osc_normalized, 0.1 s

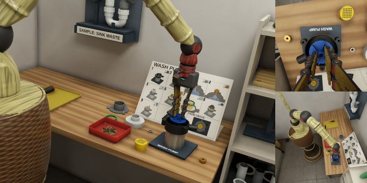R 488 -519 167, 0 0 -100, 18 98 0, 18. Base. Camera -635 -738 666, 88 32 -36, 38 -92 11

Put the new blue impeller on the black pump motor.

[0.001, 0.003, -0.013, 0.000, 0.000, 0.000, 0.77, 0.000, 0.000, 0.000]
